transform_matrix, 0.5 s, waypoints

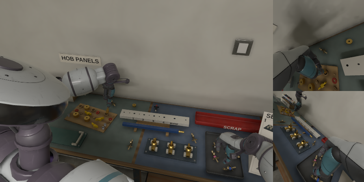R 690 -323 97, 3 12 -99, 70 70 11, 28, tips 21 24 153, 22 91 155, 9 54 93. L 695 384 87, -40 -3 -92, -63 -72 30, 0, tips 31 -50 153, 30 -69 152, 8 -44 93. Base. Camera -62 -386 954, 66 47 -59, 56 -83 -3
right matrix: -0.712 0.701 0.028 0.690 0.699 0.705 0.121 -0.323 0.065 0.106 -0.992 0.097; gripper: 0.028; thumb: 0.021 0.024 0.153; index: 0.022 0.091 0.155; middle: 0.009 0.054 0.093
left matrix: 0.670 -0.626 -0.399 0.695 -0.693 -0.720 -0.033 0.384 -0.267 0.298 -0.916 0.087; gripper: 0.000; thumb: 0.031 -0.050 0.153; index: 0.030 -0.069 0.152; middle: 0.008 -0.044 0.093
base: 0.000 0.000 0.000

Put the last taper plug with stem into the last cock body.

right matrix: -0.712 0.701 0.028 0.689 0.699 0.705 0.121 -0.323 0.065 0.106 -0.992 0.098; gripper: 0.027; thumb: 0.021 0.025 0.153; middle: 0.009 0.055 0.093
left matrix: 0.726 -0.686 -0.049 0.695 -0.687 -0.724 -0.060 0.384 0.006 0.077 -0.997 0.119; thumb: 0.033 -0.065 0.148; index: 0.029 -0.058 0.148
